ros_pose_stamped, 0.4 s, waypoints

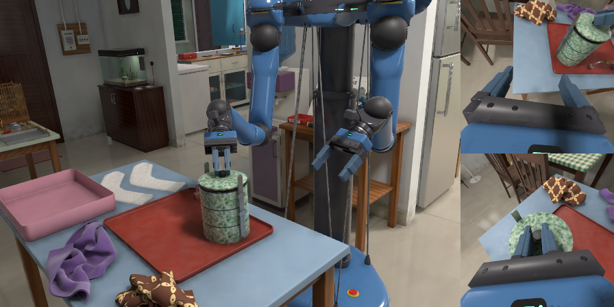R 605 -130 205, 71 41 -57, 51 -86 2, 21. L 492 142 199, 67 -41 -62, -52 -85 0, 94. Base. Camera 1465 392 598, -82 -47 -33, -48 88 -6
right_pose: {position: {x: 0.6053, y: -0.1303, z: 0.2045}, orientation: {x: -0.853, y: -0.239, z: -0.448, w: 0.116}}
right_gripper: {position: 0.0207}
left_pose: {position: {x: 0.4925, y: 0.1422, z: 0.1988}, orientation: {x: 0.866, y: -0.242, z: 0.422, w: 0.120}}
left_gripper: {position: 0.0940}
base: {forward: 0.0000, left: 0.0000, turn_left: 0.000}

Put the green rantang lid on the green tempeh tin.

right_pose: {position: {x: 0.6042, y: -0.1305, z: 0.1956}, orientation: {x: -0.853, y: -0.239, z: -0.448, w: 0.116}}
right_gripper: {position: 0.0000}
left_pose: {position: {x: 0.4924, y: 0.1420, z: 0.1989}, orientation: {x: 0.866, y: -0.242, z: 0.422, w: 0.119}}
base: {forward: 0.0000, left: -0.0001, turn_left: 0.000}
